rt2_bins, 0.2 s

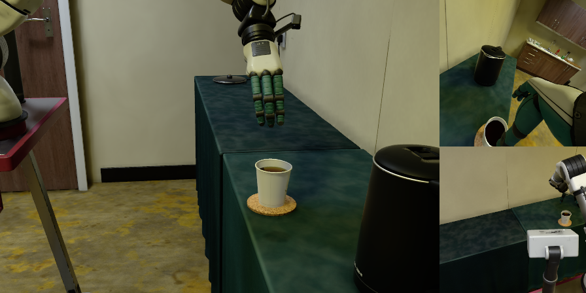R 875 -297 193, 13 -8 -99, -17 -98 5, 91, tips 15 -6 125, 21 100 126, 4 100 125, -12 101 121. Camera 679 -1091 405, 11 94 -33, 99 -11 0

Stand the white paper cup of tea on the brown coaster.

0 128 128 129 128 128 128 12 128 128 128 128 128 128 128 128 128 128 128 128
